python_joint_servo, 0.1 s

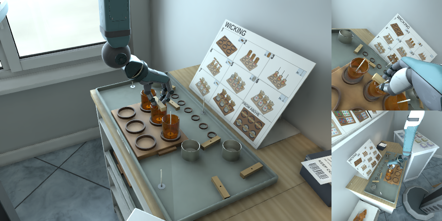R joints -20 73 110 -44 2, 503 181 104, 6 4 -100, 94 33 7, 11, tips 15 34 124, 21 60 125, 4 61 125. Torso joints 936. Camera 426 -598 627, 11 81 -58, 99 -13 0
arm.servo_j([-0.354, 1.280, 1.924, -0.776, 0.026])
arm.gripper.move(0.011)
arm.move_thumb(0.015, 0.034, 0.124)
arm.move_index(0.021, 0.060, 0.125)
arm.move_middle(0.004, 0.061, 0.125)
torso.move(0.936)

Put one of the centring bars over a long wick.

arm.servo_j([-0.356, 1.287, 1.918, -0.779, 0.028])
arm.gripper.move(0.000)
arm.move_thumb(0.015, 0.049, 0.119)
arm.move_index(0.021, 0.051, 0.121)
arm.move_middle(0.005, 0.055, 0.122)
